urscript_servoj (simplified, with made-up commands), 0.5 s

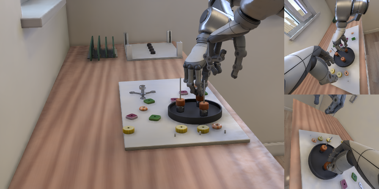R joints 86 64 -87 132 60 -48 55, 556 -81 77, -3 1 -100, 71 71 -1, 6, tips 17 39 135, 26 62 135, 6 61 135, -11 43 71. L joints 110 73 -96 136 84 -42 43, 530 98 190, 0 0 -100, -64 77 0, 39, tips 14 -23 135, 26 -78 135, 7 -79 135, -11 -43 72. Torso joints 625. Base. Camera 824 1085 473, -7 -94 -32, -100 8 -3
right: servoj([1.4997, 1.1252, -1.5244, 2.3036, 1.0522, -0.8385, 0.9528])
right: rq_move(239)
right: set_thumb([0.017, 0.039, 0.135])
right: set_index([0.026, 0.062, 0.135])
right: set_middle([0.006, 0.061, 0.135])
right: set_ring([-0.011, 0.043, 0.071])
left: servoj([1.9247, 1.2782, -1.6746, 2.3663, 1.4591, -0.7337, 0.7455])
left: rq_move(159)
left: set_thumb([0.014, -0.023, 0.135])
left: set_index([0.026, -0.078, 0.135])
left: set_middle([0.007, -0.079, 0.135])
left: set_ring([-0.011, -0.043, 0.072])
set_torso([0.625])
set_base([0.000, 0.000, 0.0000])

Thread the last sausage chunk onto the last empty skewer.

right: servoj([1.4957, 1.1243, -1.5283, 2.3003, 1.0564, -0.8371, 0.9481])
right: rq_move(227)
right: set_thumb([0.016, 0.037, 0.134])
right: set_index([0.025, 0.066, 0.136])
right: set_middle([0.007, 0.067, 0.137])
right: set_ring([-0.011, 0.043, 0.072])
left: servoj([1.9253, 1.2766, -1.6743, 2.3631, 1.4631, -0.7340, 0.7425])
left: rq_move(158)
set_base([0.000, 0.000, 0.0002])
